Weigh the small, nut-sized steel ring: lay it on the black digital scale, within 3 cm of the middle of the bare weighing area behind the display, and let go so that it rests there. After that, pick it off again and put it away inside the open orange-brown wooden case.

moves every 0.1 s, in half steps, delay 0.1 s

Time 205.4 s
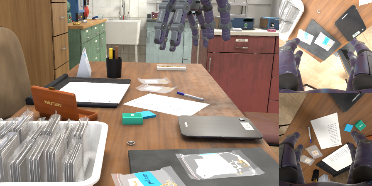C515 R543535537500600500426500433151t522413676i522587676m478587676r478413676e650484551 L533518435500600500574500567151t522588676i522412676m478412676r478588676e577459339

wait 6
R500500500
hold
hold
L499502502500498500500t500499500i500501500m500501500r500499500
L494514506500490500500t500491500i500509500m500509500r500491500
L487528511500480500500t500488500i500512500m500512500r500488500
L481538515500472500500t500489500i500511500m500511500r500489500
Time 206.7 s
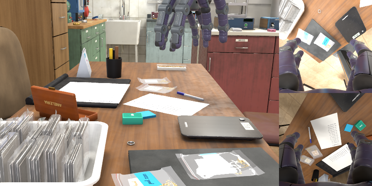C515 R543535537500600500426500433151t522413676i522587676m478587676r478413676e650484551 L532520436500600500570500571144t522582676i522418676m478418676r478582676e577459339

L479540518500468500500t500492500i500511500m500511500r500489500
L479540518500466500500t500495500i500511500m500511500r500489500
L482538517502464501500t500495500i500511500m500511500r500489500
L484536517502464501500t500494500i500511500m500511500r500489500
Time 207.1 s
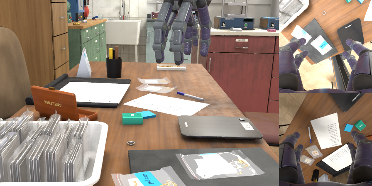C515 R543535537500600500426500433151t522413676i522587676m478587676r478413676e650484551 L528529439501600500551500586119t522571676i522433676m478433676r478567676e571459343

L483532516499466502500t500493500i500511500m500511500r500489500
L483532516499466502500t500492500i500511500m500511500r500489500
L483532516502464501500t500492500i500512500m500512500r500488500
L483532516502464501500t500491499i500512497m500512497r500488497
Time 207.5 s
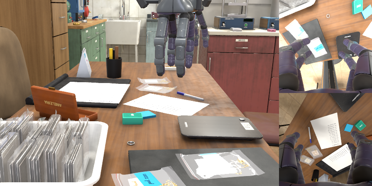C515 R543535537500600500426500433151t522413676i522587676m478587676r478413676e650484551 L524537443501600499526500597097t522562676i522446676m478446676r478554676e566461346

L484530517502466501500t500491499i500512491m500512491r500488491
L484530517500466500500t500491500i500512485m500512485r500488485
L483530516499466502500t500490499i500512483m500512483r500488483
L483530516499464502500t500488491i500511489m500511489r500489489
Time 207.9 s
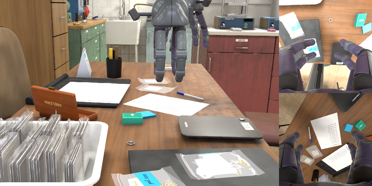C515 R543535537500600500426500433151t522413676i522587676m478587676r478413676e650484551 L520543446501600500499500600068t522550676i522463664m478463664r478537664e561464349

L483528516502464501500t500488486i500510495m500510495r500490495
L483528516502466501500t500488483i500507499m500507499r500493499e484510514
L482530513502466501500t500489488
L481532515500466500500t500492494
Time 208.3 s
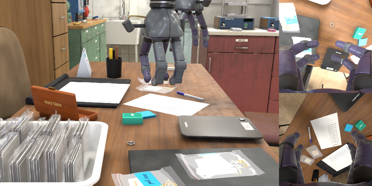C515 R543535537500600500426500433151t522413676i522587676m478587676r478413676e650484551 L516550450500600500472500596040t522534659i522474656m478474656r478526656e557467353

L481530515499464502500t500494499
L481530515499464502500t500504503i500503499m500503499r500497499
L481530515502466501500t500498498i500508496m500508496r500492496
L481532515502466501500t500498498i500502499m500502499r500498499
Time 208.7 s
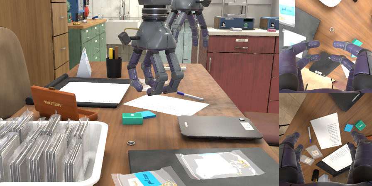C515 R543535537500600500426500433151t522413676i522587676m478587676r478413676e650484551 L512557453500600499447501585034t522530658i522477656m478477656r478523656e553469357

L479534514502466501500t500492497i500504499m500504499r500496499
L479536514502466501500t500497501i500496502m500496502r500504502
L479536514502464501500
L477540513501464503500
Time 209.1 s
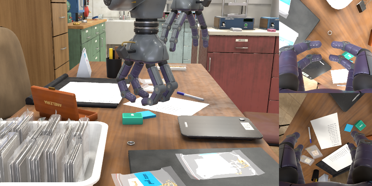C515 R543535537500600500426500433151t522413676i522587676m478587676r478413676e650484551 L507565456501600500427501568026t522524655i522479655m478479655r478521655e549468362

L477542513502466501500
L478546511500466500500
L481550510500466500500
L486546506502476501500
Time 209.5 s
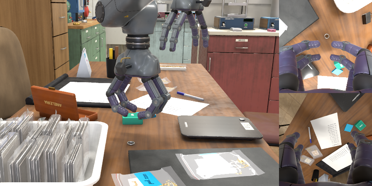C515 R543535537500600500426500433151t522413676i522587676m478587676r478413676e650484551 L502574458501600499411501547028t522524656i522477656m478477656r478523656e546466371

L492536502502488501500
L497520501
hold
hold
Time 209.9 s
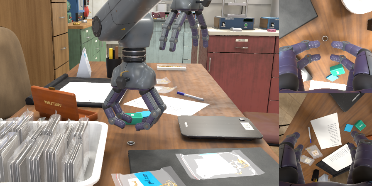C515 R543535537500600500426500433151t522413676i522587676m478587676r478413676e650484551 L501581459501600500408501539028t522524656i522477656m478477656r478523656e543467375

hold
L503516499
L504534497
L504542497
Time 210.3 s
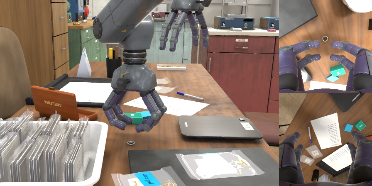C515 R543535537500600500426500433151t522413676i522587676m478587676r478413676e650484551 L501583459501600500408501539028t522524656i522477656m478477656r478523656e543467376

L503540499
L503530499
L500520500
L500510500
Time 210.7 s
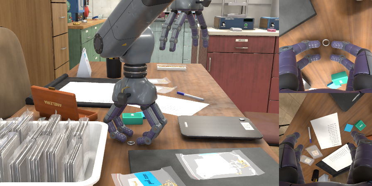C515 R543535537500600500426500433151t522413676i522587676m478587676r478413676e650484551 L501591459501600500408501539028t522524656i522477656m478477656r478523656e542469378

hold
Lm500499500
Li500499500r500501500
Lt500495500i500504500m500504500r500497500
Lr500496500
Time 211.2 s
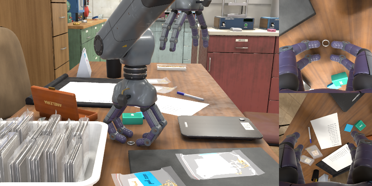C515 R543535537500600500426500433151t522413676i522587676m478587676r478413676e650484551 L501592459500600500408500539028t522524656i522477656m478476655r478523655e541469379

L501504498500500500500i500505500
Lt500497500i500505500m500504500r500496500
Lm500504501r500496501
Lt500498501i500504501m500504501r500496501
